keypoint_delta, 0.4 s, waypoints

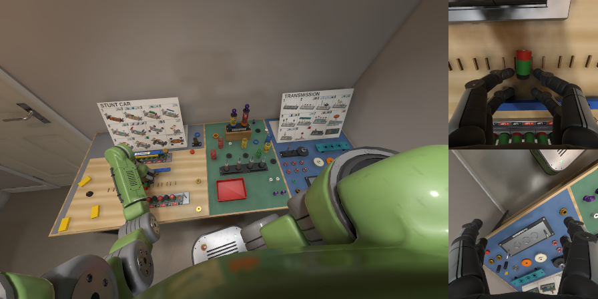R 517 610 170, 0 100 0, -90 0 44, 126, tips 18 -74 147, 18 74 147, -18 74 147, -18 -74 147. L -416 762 305, 0 100 0, -100 0 -6, 30, tips 19 23 147, 18 -23 147, -18 -22 147, -18 22 146. Base. Camera 788, 0 84 55, 100 0 0

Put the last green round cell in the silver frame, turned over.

R500500500 L500500500515500501486500499t500491498i500511497m500511497r500490498 B500500500
